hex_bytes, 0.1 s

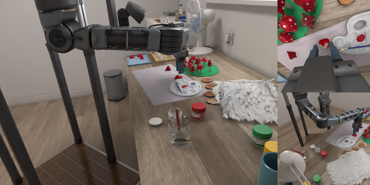R 192 418 1149, 0 100 1, 6 1 -100, 41. Camera 469, -5 42 91, 99 11 0

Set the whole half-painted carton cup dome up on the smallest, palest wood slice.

7DD7FF8448017FF7E98FE
